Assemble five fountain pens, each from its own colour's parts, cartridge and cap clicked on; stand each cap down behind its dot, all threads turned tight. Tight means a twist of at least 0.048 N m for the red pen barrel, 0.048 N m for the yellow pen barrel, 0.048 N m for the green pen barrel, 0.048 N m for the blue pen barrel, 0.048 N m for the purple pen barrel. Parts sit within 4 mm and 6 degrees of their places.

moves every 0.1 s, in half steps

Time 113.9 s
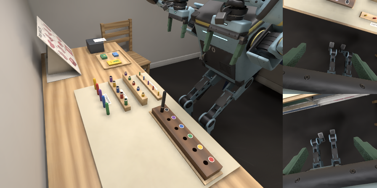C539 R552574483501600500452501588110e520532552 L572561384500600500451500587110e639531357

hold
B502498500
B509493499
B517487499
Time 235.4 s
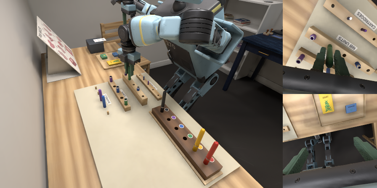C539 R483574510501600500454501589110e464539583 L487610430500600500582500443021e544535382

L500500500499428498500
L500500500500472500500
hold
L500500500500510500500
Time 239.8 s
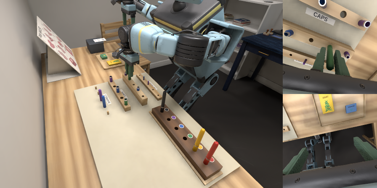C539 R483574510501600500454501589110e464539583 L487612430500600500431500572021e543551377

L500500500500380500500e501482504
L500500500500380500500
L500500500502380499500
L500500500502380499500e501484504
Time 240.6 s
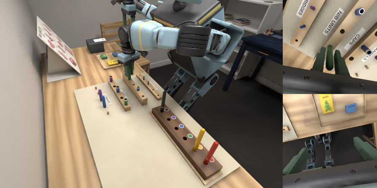C539 R483575510501600500454501589110e464539583 L487611430500600500445500416021e543544378

L500500500500380500500
L500500500500380500500
L500500500502378499500e503476508
L500500500502380499500
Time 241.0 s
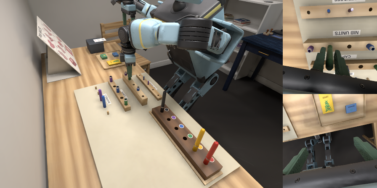C539 R483574510501600500454501589110e464539583 L487611430500600500531500405021e544540380

L500500500499380498500
L500500500500380497500
L500500500500382500479e503474510
L500500500500410500500
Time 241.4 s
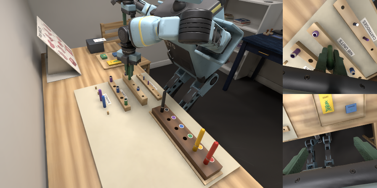C539 R483574510501600500454500589110e464539583 L487611430500600500592500462014e544535382

L500500500500458500500
L500500500500490500500
L500500500
L500502500500532500500
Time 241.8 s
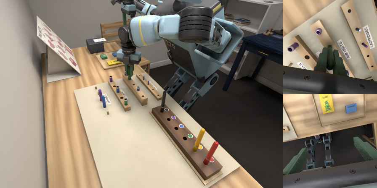C539 R483574510501600500454501589110e464539583 L487611430500600500595500469013e544534383

L500508500500580500500
L500508500500610500500
L500508500500620500500e497522492
L500508500500622500500e500522490
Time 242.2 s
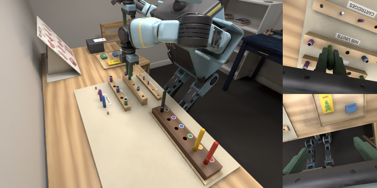C539 R483575511501600500454501589110e464539583 L487612430500600500544500410013e543538381

L500508500500622500500e500522490
L500508500500622500500e500522490
L500508500500622500500e498524491
L500508500500622500500e498524491
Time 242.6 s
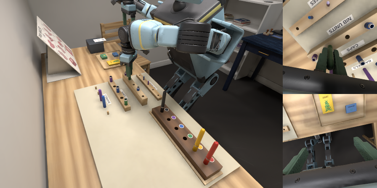C539 R483574511501600500454501589110e464539583 L487612430500600500458500409013e543543379

L502508499500622500500e498520494
L502508499500622500500
L500508500500620500500
L499508498500622500500
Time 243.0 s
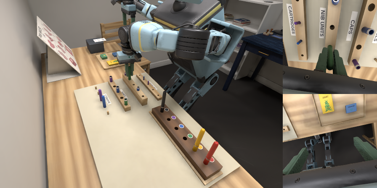C539 R483574511501600500454501589110e464539583 L487612430500600500403500477013e543547378

L499508498500622500500e501514494
L499508498500622500500
L499508498500622500500
L499508498501624502500
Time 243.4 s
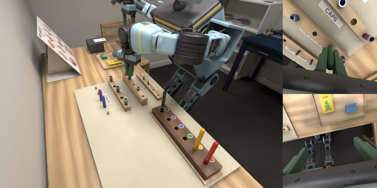C539 R483574511501600500454501589110e464539583 L488612430500600500421500562013e542550377

L499508498501624502500e500512497
L499508498498620501500
L500508500498616501500
L500508500498616501500
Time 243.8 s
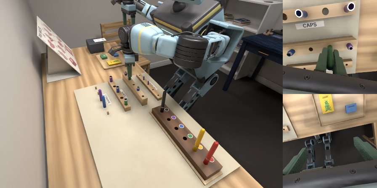C539 R483574511501600500454501589110e464540582 L488612430500600500487500599013e542553376

L500508500500616500500e499510498
L498508501500594500500
L498508501500550500500
hold
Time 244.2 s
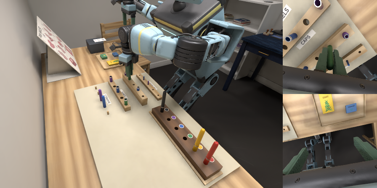C539 R483574510501600500454501589110e464539583 L488612430500600499549501587013e542554376

hold
L500500500500500500500
hold
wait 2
L500500500500500500510
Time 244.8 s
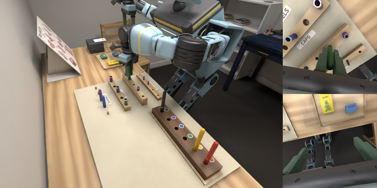C539 R483574510501600500454501589110e464539583 L487612430500600499549501587013e542554376

L500500500500500500508
hold
hold
L500500500500498500500
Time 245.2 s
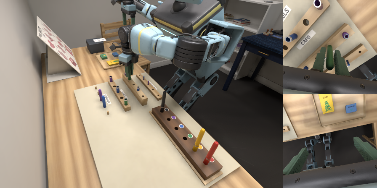C539 R483574510501600500454501589110e464539583 L487612430500600499549501587021e542554376

L500502500503466500500
L498502501503420500500
L500500500502392499500e500490503
L500500500499384498500
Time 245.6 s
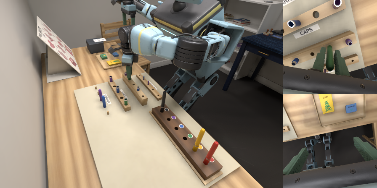C539 R483574510501600500454501589110e464539583 L487612430500600500502500600021e542553376

L500500500500380500500e499482506
L500500500502380499500
L500498500502380499500
L500500500500380500500
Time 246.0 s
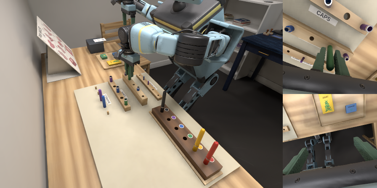C539 R483574511501600500454501589110e464540583 L487612430500600500431500573021e543550377

L500502500500380500500e501482504
L500500500502378499500
L500498500502380499500
L500502500502380499500e501486504
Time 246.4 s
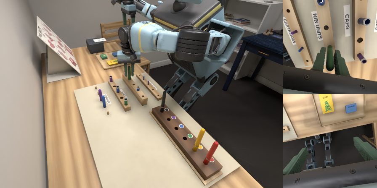C539 R483574510501600500454501589110e464539583 L487612430500600500402500480021e543547377

L500500500500380500500
L500500500500378500500
L500500500500380500500e500480507
L500500500502380499500
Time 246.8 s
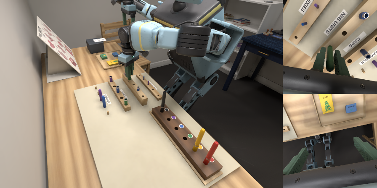C539 R483574510501600500454501589110e464539583 L487612430500600500454500411021e543544379

L500498500502380499500e502476509
L500500500500380497500
L500500500499380498500
L500500500500380500500
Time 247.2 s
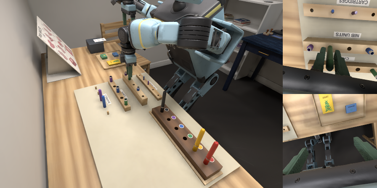C539 R483574510501600500454501589110e464539583 L487612430500600500541500409021e543539380

L500500500500380500500e503474510
L502500499500380500479
L500500500500410500500
L500500500502458499500
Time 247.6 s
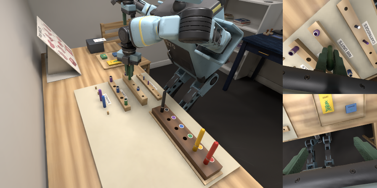C539 R483574511501600500454501589110e464539583 L487612430500600500594500467014e544535382

hold
L500500500500500500500
L500504500498532501500
L500508500498580501500e496516495
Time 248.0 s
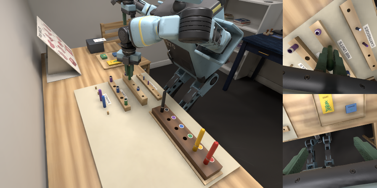C539 R483574510501600500454501589110e464539583 L487612430500600500593500463013e544535382

L500510500500612500500e497520492
L500512500500620500500
L500516500500622500500
L500518500500624500500
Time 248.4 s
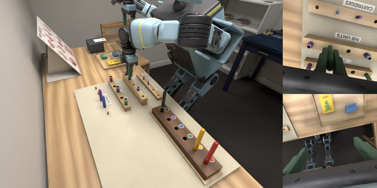C539 R483574511501600500454501589110e464539583 L487612430500600500534500406013e543539380

L500520500500622500500e495530491
L500522500500620500500e497526492
L500524500500624500500e497526492
L500526500500624500500e495528494
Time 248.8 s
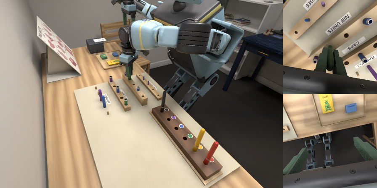C539 R483574511500600500454501589110e464539583 L487612430499600499447499415013e543543379

L500528500500622500500e497528492
L500528500502622499500
L500528500502622499500
L500528500500622500500
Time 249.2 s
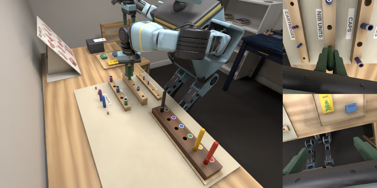C539 R483574511500600500454501589110e464540583 L487612430499600500401499488013e543547378

L500528500500624500500e496526495
L499528498499624498500e496518498
L499528498499622498500
L499526498500622500500
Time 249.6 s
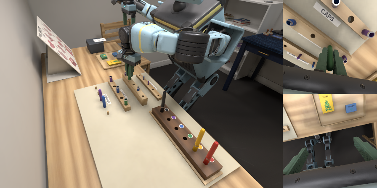C539 R483574511500600500454501589110e464540583 L487612430499600499428500570013e542550377

L497502500500480500500e502498499
L497502500
hold
hold
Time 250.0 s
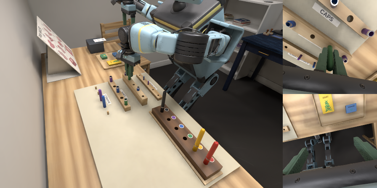C539 R483574511501600500454501589110e464539583 L487612430500600499423500563013e542549377

hold
L497502500500500500510
L499502498500500500509
hold
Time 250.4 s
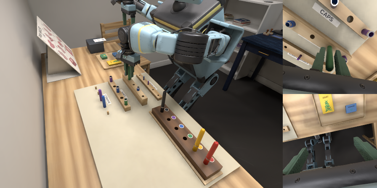C539 R483574510501600500454501589110e464539583 L487613430500600499423500563022e542550377

hold
L500502500501496502500
L500506500500476500500
L500510500500452500500
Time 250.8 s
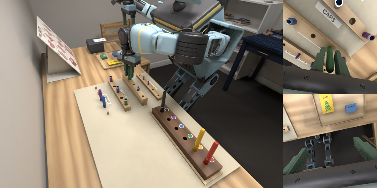C539 R483574510501600500454501589110e464539583 L487613429500600499415500553022e542550377

L500514500502428499500e498494504
L500518500502416499500
L500516500502422499500
L500512500501440502478
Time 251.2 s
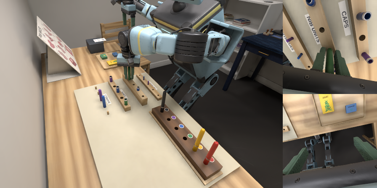C539 R483574511501600500454501589110e464540582 L487617430500600500400500500022e542549378

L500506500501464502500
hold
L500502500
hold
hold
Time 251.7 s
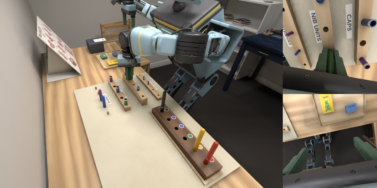C539 R483574510501600500454501589110e464540582 L487617430499600500401499490014e542549377

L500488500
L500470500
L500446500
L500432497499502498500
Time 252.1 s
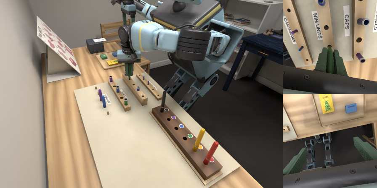C539 R483574510501600500454501589110e464540582 L487609429499600500400499490014e543547377

L499434476499518498500e518470497
L497448454500536500500e526484485
L497470427500554500500e536502472
L496490410498568501500e540516467
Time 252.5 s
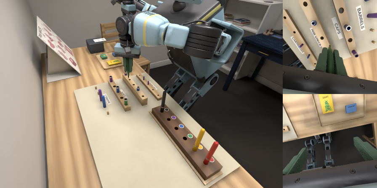C539 R483575510501600500454501589110e464539583 L487600418500600500402500521014e549543374

L496498402498574501500e540522467
R500500500 L495498401498576501500e538520471
L496498400498578501500e532520476
L497498404498574501500e528514481
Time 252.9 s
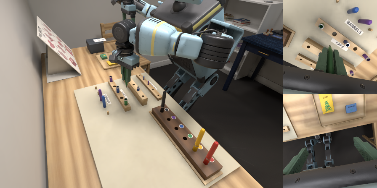C539 R483574510501600500454501589110e464540583 L486599396499600501429499570014e557548368

L496500420497566500500e520512487
L498504441497554500500
L499514466500530500500
L498520481500510500500
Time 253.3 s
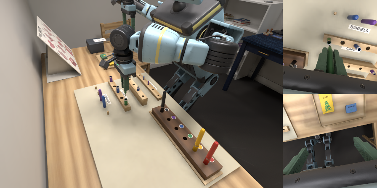C539 R483575510501600500454501589110e464540583 L486601385500600501454499589014e560551365

L500516493
hold
hold
hold
L500512503
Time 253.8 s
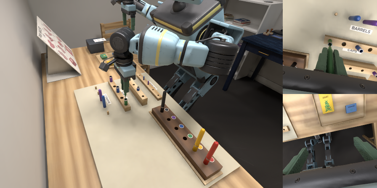C539 R483575510501600500454501589110e464540583 L486602384500600500454500589014e560552365

L501528504
L501538502
L500538500
L500534500
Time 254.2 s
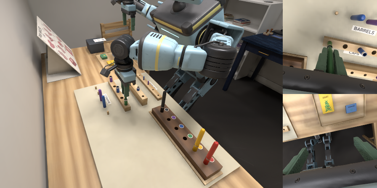C539 R483575510501600500454501589110e464540582 L486609385500600500454500589014e560555365

L500528500
L500524500
L500524500
L500526500
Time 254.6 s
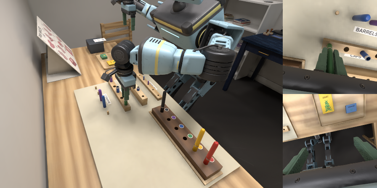C539 R483574511501600500454501589110e464540582 L486614385499600500454500589014e560557364

L502534499
hold
L500534500
hold
hold
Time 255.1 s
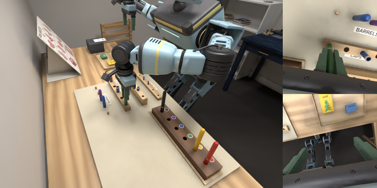C539 R483575511500600500454501589110e464540582 L486614385499600499454500589014e560557364

L502518499
L502498499e501492502
L500466500e504478502
L502430499e504464505
